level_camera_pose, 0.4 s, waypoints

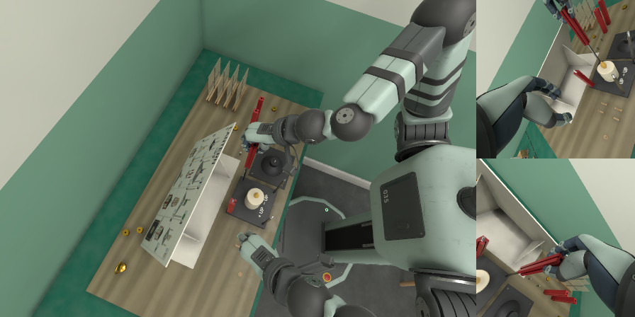R 89 577 268, 0 100 0, -91 0 41, 13, tips 12 25 105, 20 51 106, 5 52 105, -8 36 47. L 88 590 15, -1 100 0, 68 0 -73, 39, tips 13 -14 104, 20 -66 105, 6 -66 105, -8 -34 55. Base. Camera 880, 8 92 38, 100 -8 0
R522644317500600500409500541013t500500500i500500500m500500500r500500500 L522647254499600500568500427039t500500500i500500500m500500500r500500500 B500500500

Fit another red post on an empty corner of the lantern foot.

R522669317500600500409500541000t501512496i499493498m499495498r500500501
